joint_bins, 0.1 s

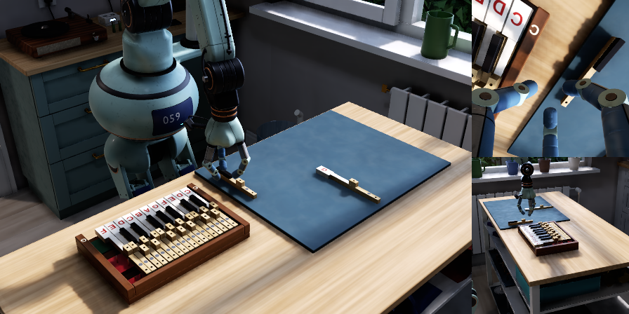R joints 13 35 112 2 28 -105, 438 -104 96, 0 0 -100, 0 100 0, 34, tips 0 -26 146, 22 13 147, -22 12 146. Torso joints 307. Base. Camera 1325 -843 837, -64 56 -52, 66 75 -1

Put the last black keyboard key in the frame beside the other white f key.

123 130 130 127 123 134 63 128 128 128 128 128 128 128 128 128 128 128 128 128
